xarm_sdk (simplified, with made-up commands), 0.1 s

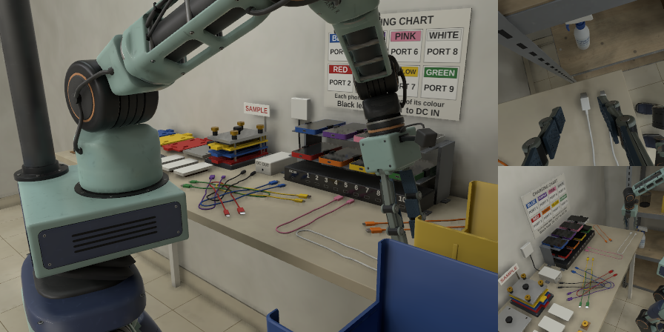R 468 -218 77, 7 -28 -96, -97 -24 -1, 54. Base. Camera -117 -689 417, 47 84 -28, 87 -50 -3
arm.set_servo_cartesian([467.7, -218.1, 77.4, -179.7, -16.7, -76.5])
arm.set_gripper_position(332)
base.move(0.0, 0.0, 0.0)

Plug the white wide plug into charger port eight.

arm.set_servo_cartesian([468.2, -217.3, 60.8, -179.8, -17.0, -80.6])
arm.set_gripper_position(131)
base.move(-0.1, 0.1, 0.0)
